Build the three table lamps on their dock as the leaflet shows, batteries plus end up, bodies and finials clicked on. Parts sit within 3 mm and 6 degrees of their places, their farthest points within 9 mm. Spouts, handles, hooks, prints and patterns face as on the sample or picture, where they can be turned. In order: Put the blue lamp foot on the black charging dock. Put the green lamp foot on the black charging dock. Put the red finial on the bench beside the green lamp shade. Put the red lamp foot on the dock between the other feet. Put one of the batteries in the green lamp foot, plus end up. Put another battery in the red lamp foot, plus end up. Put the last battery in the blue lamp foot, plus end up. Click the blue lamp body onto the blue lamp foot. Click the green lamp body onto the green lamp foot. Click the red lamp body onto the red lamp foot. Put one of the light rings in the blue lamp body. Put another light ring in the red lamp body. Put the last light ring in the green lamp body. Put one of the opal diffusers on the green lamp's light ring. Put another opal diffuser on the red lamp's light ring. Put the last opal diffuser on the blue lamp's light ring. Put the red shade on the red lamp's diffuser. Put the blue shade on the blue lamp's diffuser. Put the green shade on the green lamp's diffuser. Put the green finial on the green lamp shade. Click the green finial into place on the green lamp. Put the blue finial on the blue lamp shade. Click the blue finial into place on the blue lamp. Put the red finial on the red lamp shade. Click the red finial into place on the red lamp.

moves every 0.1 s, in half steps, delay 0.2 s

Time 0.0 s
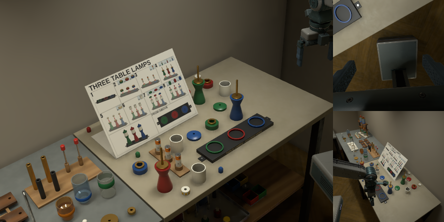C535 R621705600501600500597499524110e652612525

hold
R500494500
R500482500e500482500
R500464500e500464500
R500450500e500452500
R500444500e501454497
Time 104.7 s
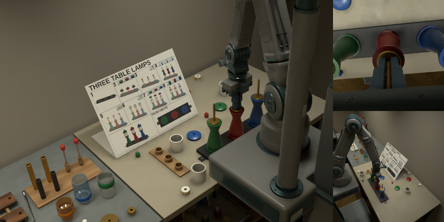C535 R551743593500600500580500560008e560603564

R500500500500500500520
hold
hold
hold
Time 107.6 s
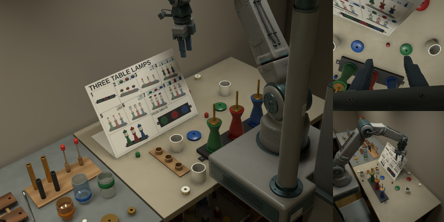C535 R508709643507600497541500591050e547614576

B501500500
B509500500
B524500500
B541500500
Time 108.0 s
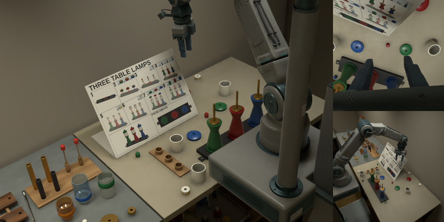C535 R508708643507600497542500591050e547614577

B552500500
B555500500
B550500500
B539500500
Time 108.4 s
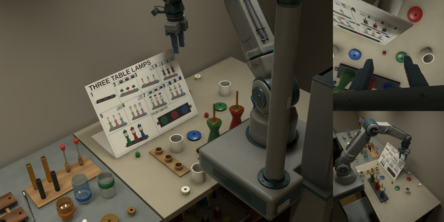C535 R498709656507600497542500591050e535614592

B523500500
hold
hold
hold
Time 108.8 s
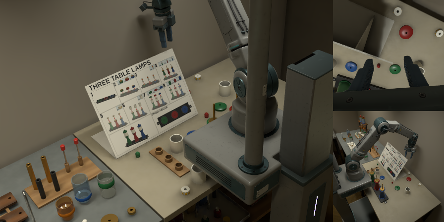C535 R489709668507600497542500591050e528614601

hold
hold
hold
hold
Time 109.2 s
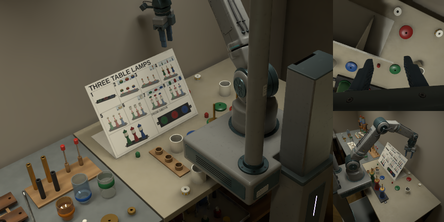C535 R490709667507600497542500591050e529614601

hold
R491502518500496500500
R484508538500492500500
R474530558497488499500
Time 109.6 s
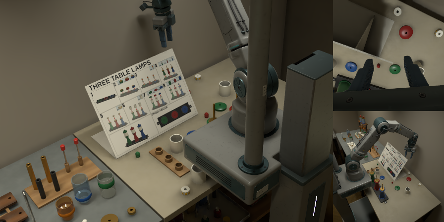C535 R490709667507600497542500591050e528615601

R468552566497486499500
R473572556499490498500
R482580538
R492568520
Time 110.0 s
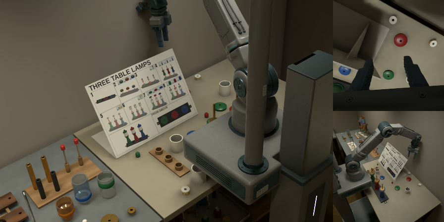C535 R484716679508600496534501594050e523628612

R497548510
R499524504
R500512500
hold
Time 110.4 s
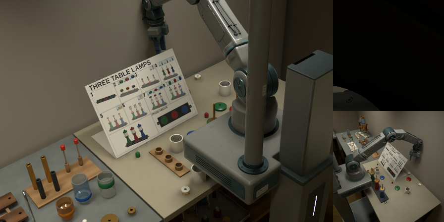C535 R483728683509600497533500594050e520635616

hold
hold
R500502500500498500500
R499510498
R497536499500496500500
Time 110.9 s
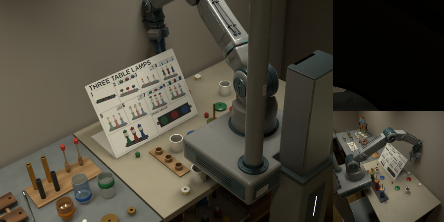C535 R483729683509600497533500594050e520635616

R497564499499494498500
R497590499499494498500
R498600501500494500500
R500606500
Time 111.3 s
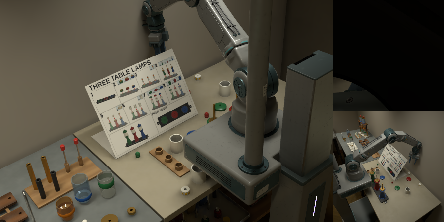C535 R482738682510599497530500596050e518641619

R500606500
R500596500
R500580500
R500558500
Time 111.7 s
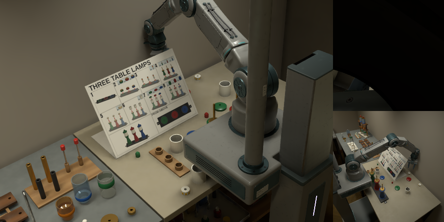C535 R482759682509600497528500596050e516653623

R500540500
R500520500
R500508500
hold
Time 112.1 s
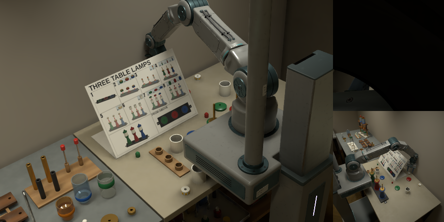C535 R482770682509600497528500596050e514659625

R500500500
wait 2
R500516500
R497532499
R497540497
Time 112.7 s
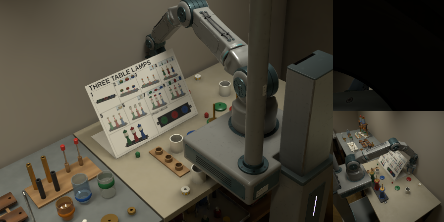C535 R482771682509600497527500596050e514660625

R499534498
R502522499
R500510500
hold
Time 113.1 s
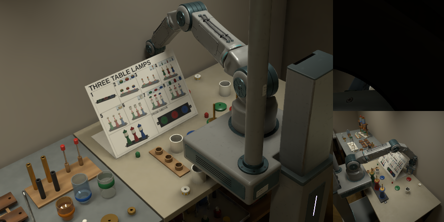C535 R482778682509600497527500596050e513665626

hold
R500500500500500500473
hold
hold
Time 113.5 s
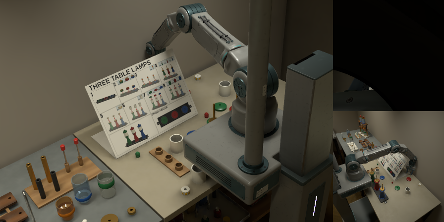C535 R482779682509600497527500596047e513665626

hold
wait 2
R500480500500500500490
R500456500
R500424500
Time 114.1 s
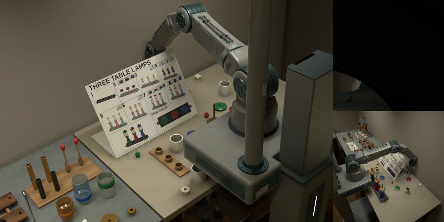C535 R482778682509600497527500596029e513664626

R502402499
R500388500
R502384499
R504386501
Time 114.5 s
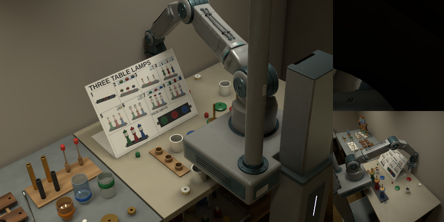C535 R482760682509600498528500596029e516651623

R511392500
R535406503499504498500
R561420506499508498500
R589440507500514500500
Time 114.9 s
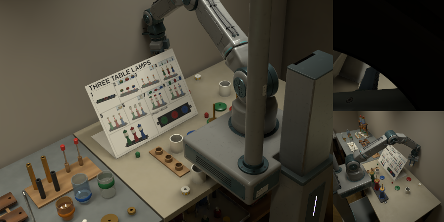C535 R484738682509600498528500596029e520638618

R605456508500518500500
R611472509500520500500
R611480509498522501500
R613488509498522501500
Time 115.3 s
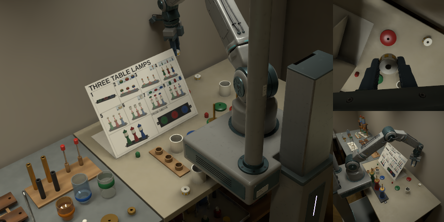C535 R504728684509600497539499592029e531628615

R616490506499524498500
R616490499499524498500
R613490490500522500500
R610490476500522500500
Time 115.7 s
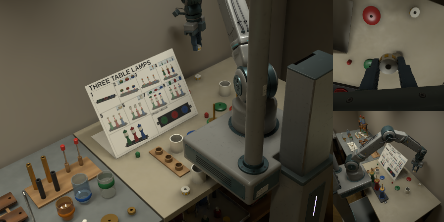C535 R528726685508599494554500584029e542623614

R607490460500524500500
R596488443500524500500
R587488429499522498500
R574488415499522498500
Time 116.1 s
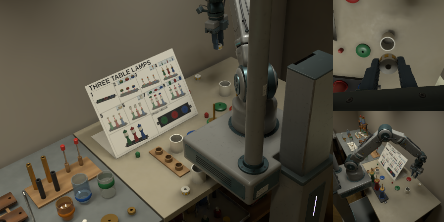C535 R549724677507600493567500574029e551616608

R562488406499522498500
R548488396500524500500
R538490391500524500500
R528492388498522501500
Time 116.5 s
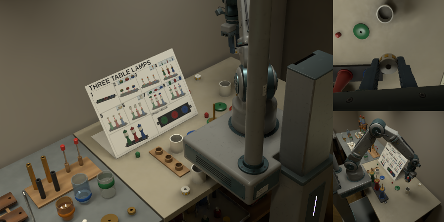C535 R563721658506600493578500562029e556606596

R526492387497518499500
R524490388497514499500
R524490388499510498500
R522492395500506500500
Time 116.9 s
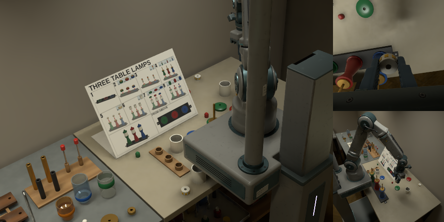C535 R568720635505600492586500551029e557597580

R521496403
R515504429
R510512456
R505512479
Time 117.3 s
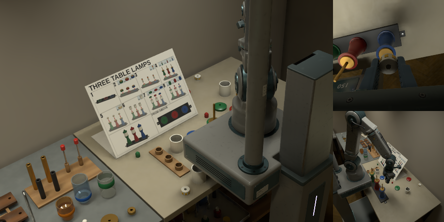C535 R572719616505600492587500549029e558593565

R504508492
R501504497
hold
hold
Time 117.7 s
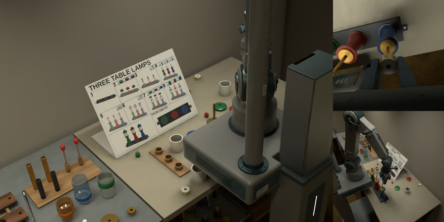C535 R573721613505600492587500549029e559593565

hold
R503502490
R507506483
R506508481
R506510487
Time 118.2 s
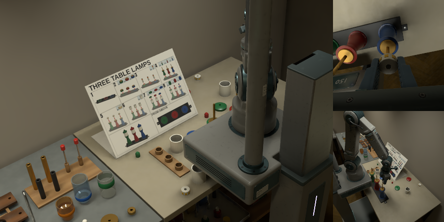C535 R573721612505600491587500549029e559593565

R502514495
R501516497
R500512500
hold
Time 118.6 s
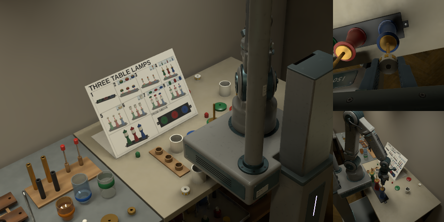C535 R574724609505600491587500549029e559593566

hold
R500500500
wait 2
R500520500
R500540500
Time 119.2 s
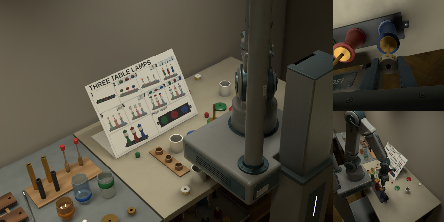C535 R574725609505600491587500549029e559593567

R500562500
R500568500
R500562500
R501546502
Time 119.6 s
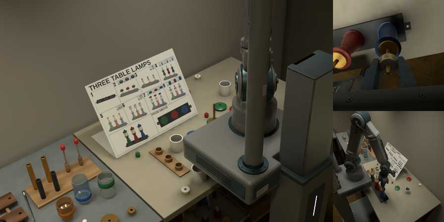C535 R574736609505599491587500549029e560597579

R500526500
R500512500500500500515
hold
hold
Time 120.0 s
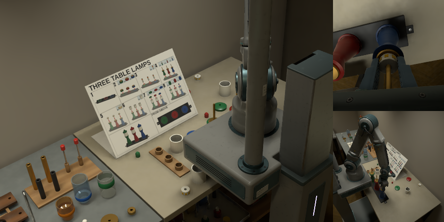C535 R574742609505600491587500549029e561601587

hold
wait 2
R500482500
R499468503
R491466516
